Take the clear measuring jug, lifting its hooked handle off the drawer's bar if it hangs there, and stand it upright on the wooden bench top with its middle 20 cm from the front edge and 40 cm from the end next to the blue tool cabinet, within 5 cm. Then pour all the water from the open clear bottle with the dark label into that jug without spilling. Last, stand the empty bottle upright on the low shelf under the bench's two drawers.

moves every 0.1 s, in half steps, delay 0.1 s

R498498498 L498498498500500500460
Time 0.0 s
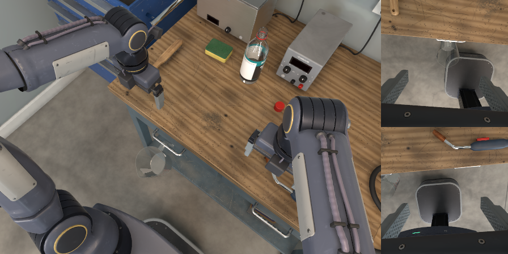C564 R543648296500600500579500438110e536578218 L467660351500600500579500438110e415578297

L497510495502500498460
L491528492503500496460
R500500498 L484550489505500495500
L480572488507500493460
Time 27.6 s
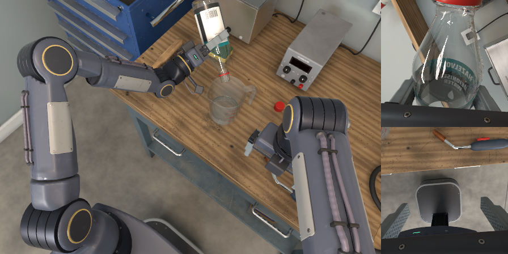C564 R543648296500600500579500438110e536578218 L522656400578479559479580556071e425614340

hold
hold
hold
hold
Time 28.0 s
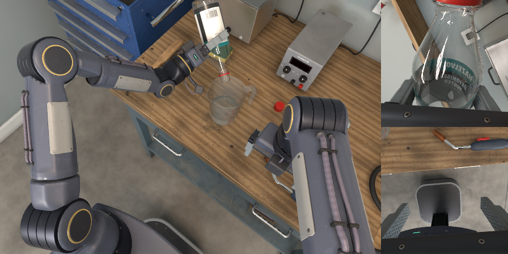C564 R543648296500600500579500438110e536578218 L522656400578479559479580556071e425614340

L498504502492500497500
L497512508483500493500
L493522515474500489500
L491530519464500487500
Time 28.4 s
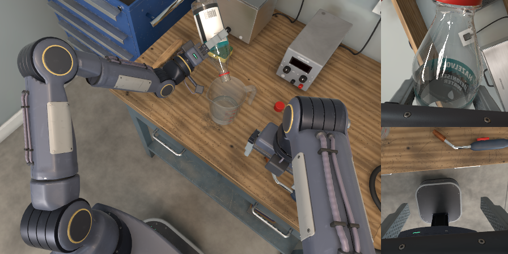C564 R543648296500600500579500438110e536578218 L522659402577483561483587546071e425615341

L488536520458500484500e484520509
L487536518456500482500e480522511
L472528507455498480500e471512503
L455514490456496476500
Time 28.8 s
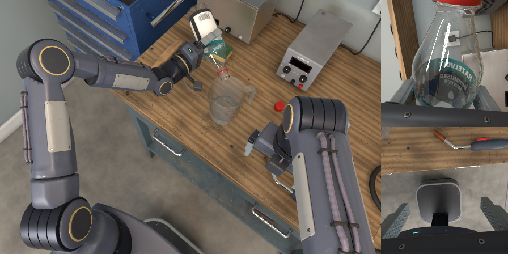C564 R543648296500600500579500438110e536578218 L518666406575494566495599515071e420619342

L432504472456492474500
L418496459458490472500
L413492452457490470500
L413494450457490468500e432468457
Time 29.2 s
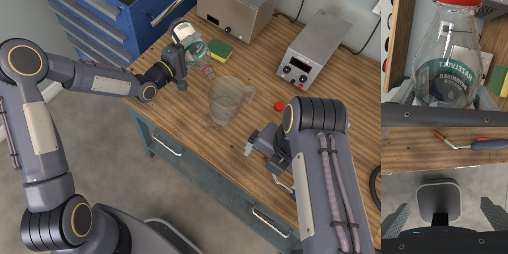C564 R543648296500600500579500438110e536578218 L501667399570502571516597482071e407612336

L410496447455490468500
L412502448457490470500
L411510443457490470500
L407518439457490468500e442474439
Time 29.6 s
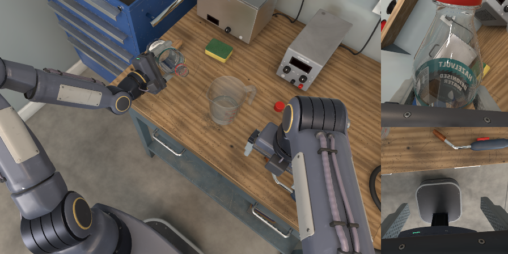C564 R543648296500600500579500438110e536578218 L484667389566510575537582457071e397606327

L406524436457490470500e443480435
L403532432455490470500
L403534430455490468500
L407538430457490470500
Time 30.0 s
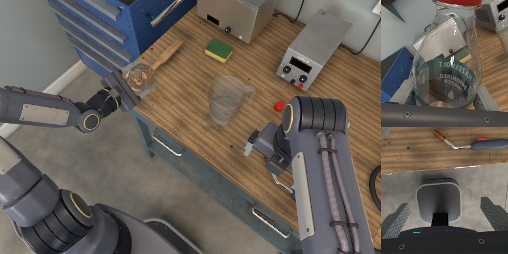C564 R543648296500600500579500438110e536578218 L461674374563522574559549436071e382599309

L411548431459490470500
L416562436461490471500
L435588452467492478500e423570486
L462608473478496486500
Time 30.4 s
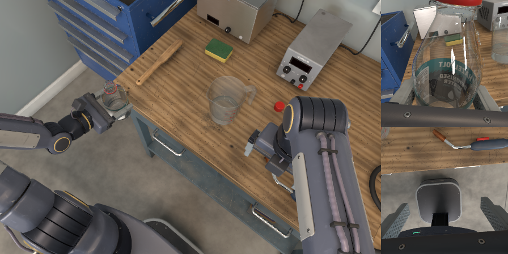C564 R543648296500600500579500438110e536578219 L444688362563530571570517431071e370604300

L482624487485498491500
L497626495493498495500
L501630496494498497500
L501628496494500497500e475638526
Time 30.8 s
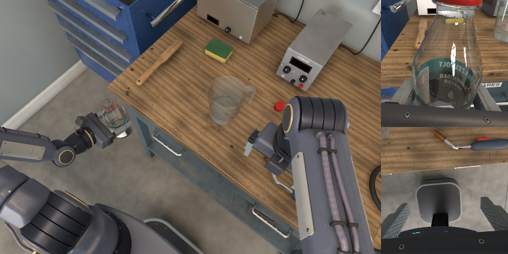C564 R543648296500600500579500438110e536578219 L441716360564532570572507431071e357635309

L501628496492500497500e487628518
Re500502502 L500626498492498497500e498624512
L500616498494498499500
L499606496494498499500
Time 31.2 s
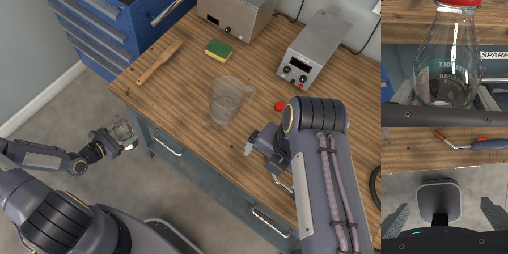C564 R543648296500600500579500438110e536578219 L442740360564533569573502431071e356656312

L501578496
L500550498498500500500
L498526498
hold
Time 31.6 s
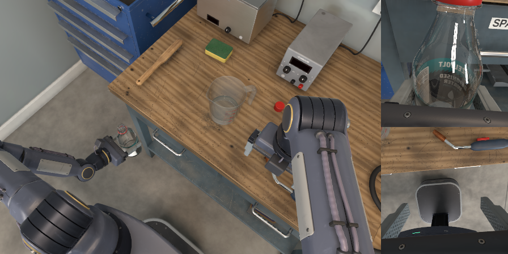C564 R543648296500600500579500438110e536578219 L442756360564534569573500431071e358672313

hold
hold
hold
hold
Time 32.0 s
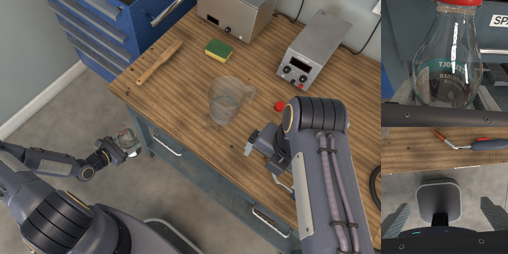C564 R543648296500600500579500438110e536578219 L441756360564534569573500432071e359672313

L500498500
hold
hold
hold
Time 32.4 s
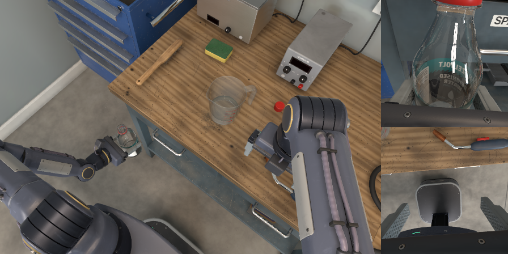C564 R543648296500600500579500438110e536578219 L441756360564534569573500432071e359672313

hold
hold
hold
hold
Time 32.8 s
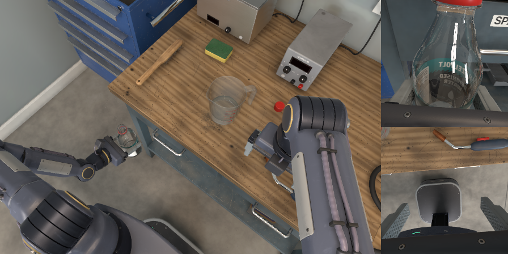C564 R543648296500600500579500438110e536578219 L441756360564534569573500432071e359672313

hold
hold
hold
R501506496e500506500 L500504498e497510495
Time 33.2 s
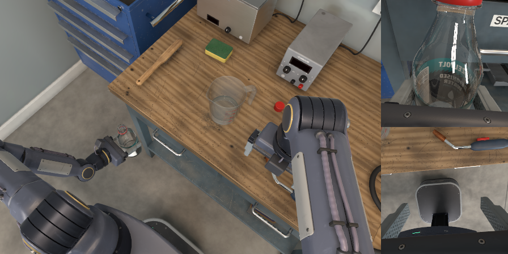C564 R543648296500600500579500438110e536578219 L441756360564534569573500432071e359672313

R501514496e500516500 L500514498e497518495
R500524498e500526500 L500522498e498528498
R500532498e500534500 L500530498e500534500
R501542496e500540500 L500540498e500542500
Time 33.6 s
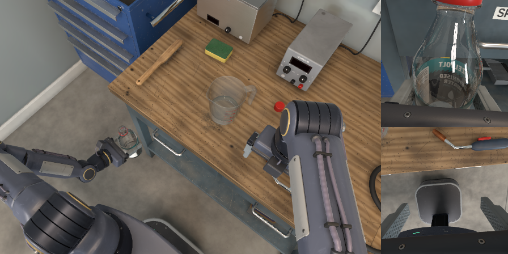C564 R543653296500600500579500438110e536583219 L441761360564534569573500432071e358678313

R501550496e502542500 L500548498e502550500
R500546498e502540500 L500546498e502546500
R500540498e500540500 L500540498e502542500
R501542496e500542500 L500540498e500542500
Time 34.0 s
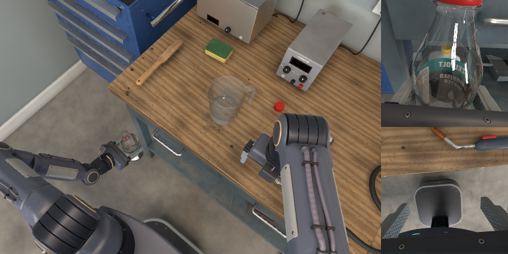C564 R543663296500600500579500438110e536590219 L441771360564534569573500432071e359686313

R501540496e500542500 L500538498e500540500
R501538496e500542500 L500538498e500540500
R498538498e500540500 L500538498e500542500
R498540498e500542500 L500540498e500542500
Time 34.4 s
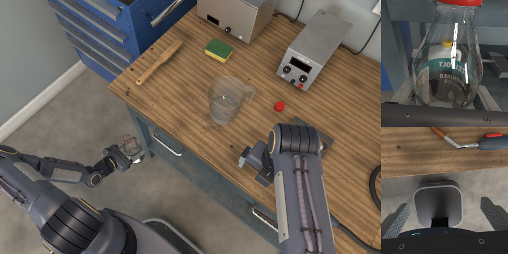C564 R543673296500600500579500438110e536601219 L441781360564534569573500432071e359697313

R501540496e500542500 L500540498e500542500
R501538496e500540500 L500536498e500540500
R501536496e500540500 L500534498e500538500
R500540498e500540500 L498538500e500540500
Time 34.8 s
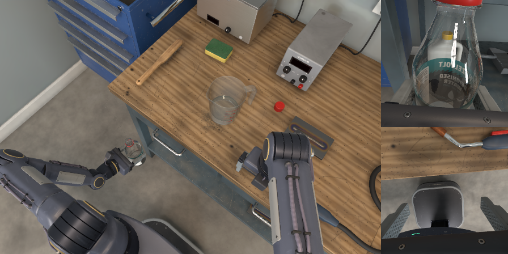C564 R543682296500600500579500438110e536610219 L441790360564534569573500432071e359706313

R500538498e500540500 L500538500e500540500
R500538498e500540500 L500538498e500542500
R500538498e500540500 L500538498e500540500
R501540496e500542500 L500540498e500542500
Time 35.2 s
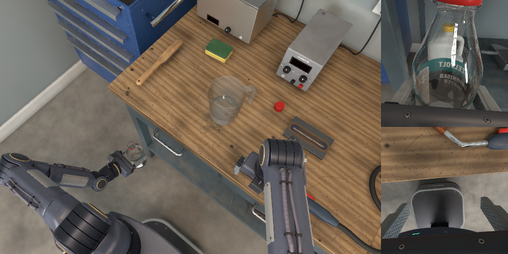C564 R543689296500600500579500438110e536617219 L441797360564534569573500432071e359712313

R501540496e500540500 L500538498e500540500
R500538498e500540500 L500536498e500538500
R500538498e500540500 L500538498e500540500
R500540498e498542500 L500538500e500540500
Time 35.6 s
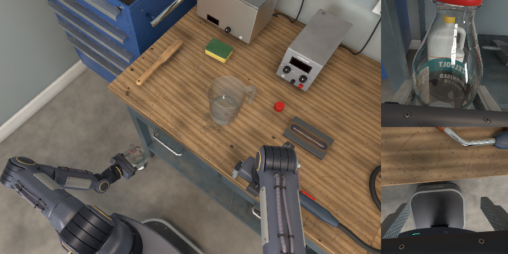C564 R543698296500600500579500438110e536625219 L441806360564534569573500432071e359721313

R501540496e498542498 L500538500e500540500
R501534496e500542498 L500534498e498538500
R500526498e500540498 L500526498e498530500
R500516498e498526500 L498514498
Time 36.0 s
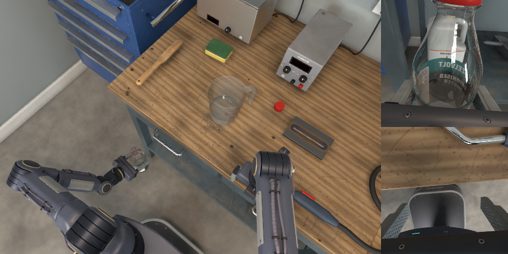C564 R544707296500600500579500438110e536637219 L442815360564534569573500432071e358732313

R498508498e498510500 L498506500
hold
hold
L500500498
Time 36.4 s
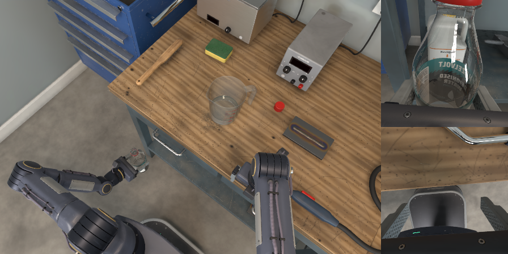C564 R543708296500600500579500438110e536638219 L441816360564534569573500432071e358732313

hold
L502500498
L516502499500502500500
L536506500500504500500
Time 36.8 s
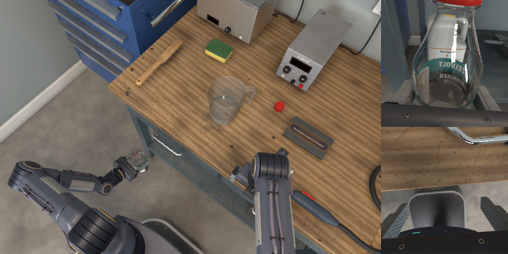C564 R543708296500600500579500438110e536638219 L443816360565534568572500431071e359733313

L563512501500508500500
L585518503500510500500
L597520503500512500500
L601522502500514500500
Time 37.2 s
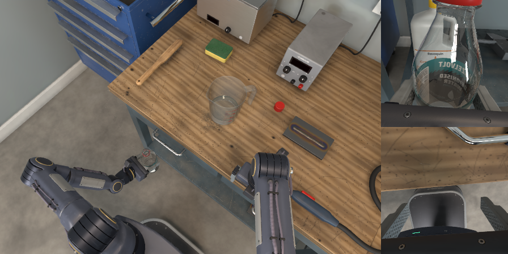C564 R543708296500600500579500438110e536638219 L460820361570534563567500426071e367741320

L599520502500514500500e556546537
L603520502500514500500
L601520502500514500500
L603520502500514500500
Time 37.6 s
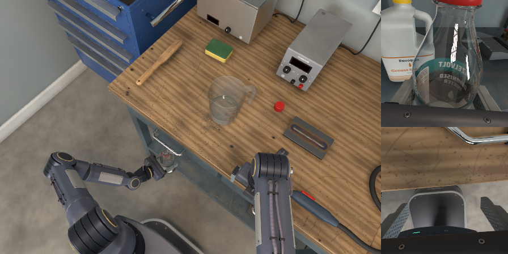C564 R543708296500600500579500438110e536638219 L479824361575534557560500420071e377749326

L603522502500512500500
L601522502500512500500
L601520502500514500500e580532520
L599520502500514502500e580528516
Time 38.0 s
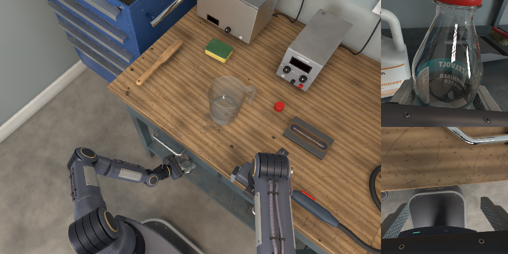C564 R543708296500600500579500438110e536638218 L505830362581534548551500414071e398758335

L597520503500512502500
L595522503500512500500
L567530502500510500500
L535542498
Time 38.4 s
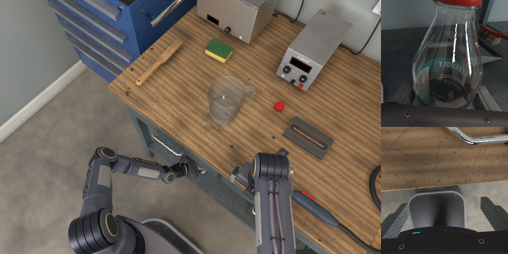C564 R543708296500600500579500438110e536638218 L524836362585534540543500410071e416763336

L513540498e539514497
L502530498e532504502
L498520502
L498516500
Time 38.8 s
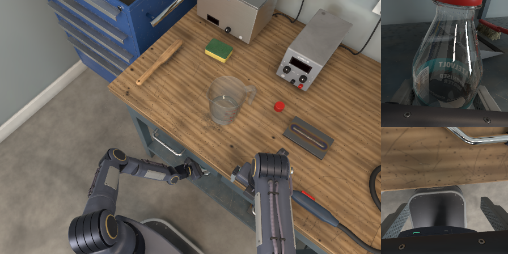C564 R543708296500600500579500438110e536638218 L525842362585534540542500409071e421765336

L500510500
R500500498
hold
hold
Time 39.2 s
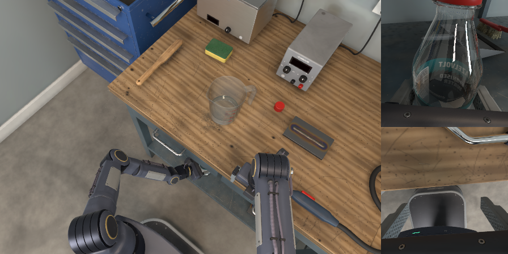C564 R543708296500600500579500438110e536638218 L525844362585534540542500409071e423766335

L498504498500500500539
hold
L500502498
hold
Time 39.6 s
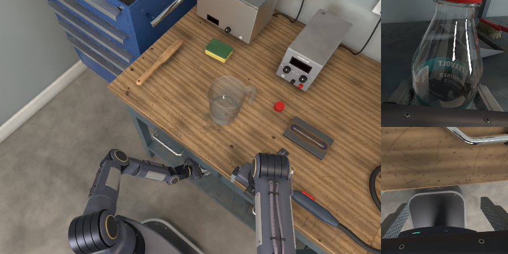C564 R544708296500600500579500438110e536638219 L525844362585534540542500409082e423766335

hold
hold
hold
hold
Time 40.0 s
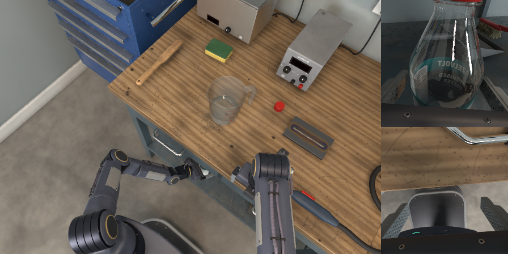C564 R544708296500600500579500438110e536638218 L525844362585534540542500409110e423766335

L498496500
hold
L498496500
L487492492
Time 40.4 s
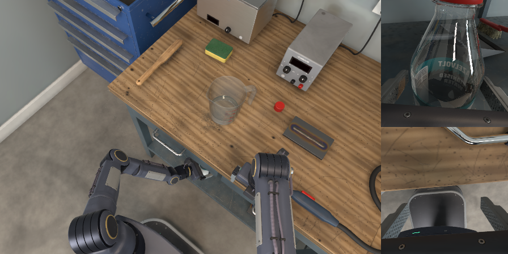C564 R543708296500600500579500438110e536638218 L525844362585534540542500409110e423766335

L468486484
L444478472
L425470464
L418466459e416474495
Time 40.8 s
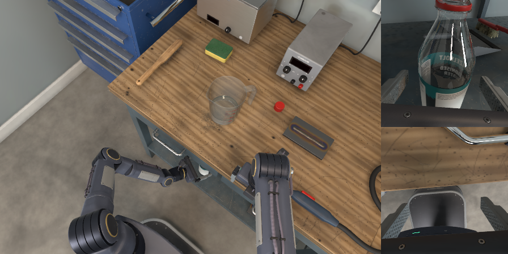C564 R543708296500600500579500438110e536638218 L516840358585534540543500410110e415763336

L422468462e421474490
L433474466
L455480478
L478490488
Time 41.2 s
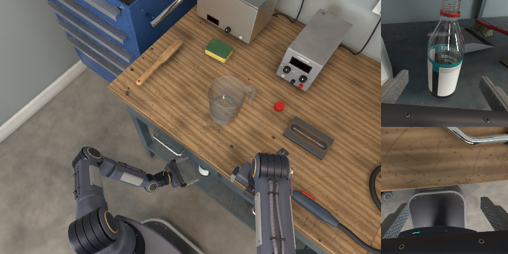C564 R543708296500600500579500438110e536638218 L500834350585534540543500410110e399758335

L492496497
hold
hold
hold
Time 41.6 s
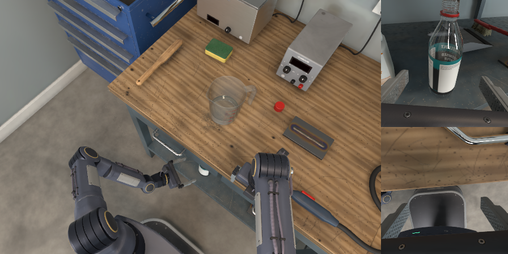C564 R543708296500600500579500438110e536638219 L498834350585534540543500409110e396756334

hold
hold
L502500498
hold
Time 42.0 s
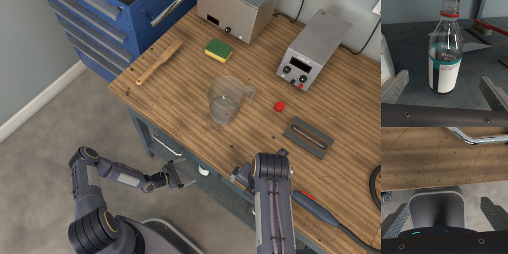C564 R543708296500600500579500438110e536638219 L499834350585534540542500409110e396756334

L500498500
hold
hold
hold
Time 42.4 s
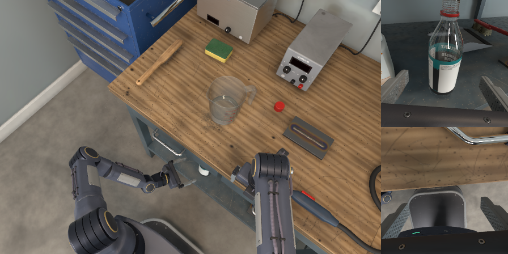C564 R543708296500600500579500438110e536638218 L499834350585534540542500409110e396756334

hold
hold
hold
hold
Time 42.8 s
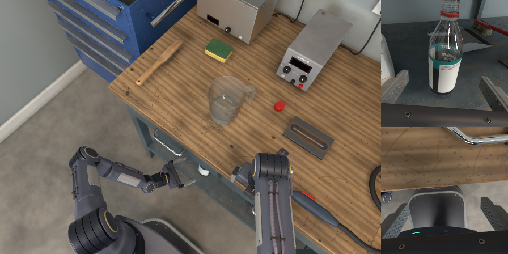C564 R543708296500600500579500438110e536638218 L499834350585534540542500409110e396756334

hold
hold
hold
hold
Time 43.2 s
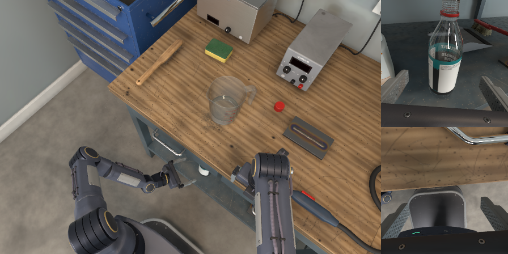C564 R543708296500600500579500438110e536638218 L499834350585534540542500409110e396756334

hold
hold
hold
hold
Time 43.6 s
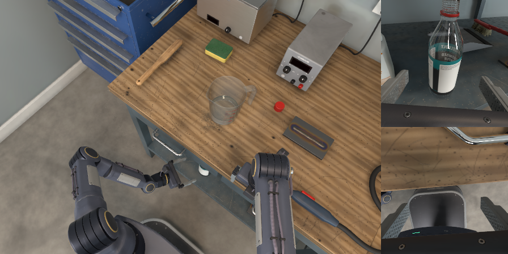C564 R543708296500600500579500438110e536638218 L499834350585534540542500409110e396756334

done
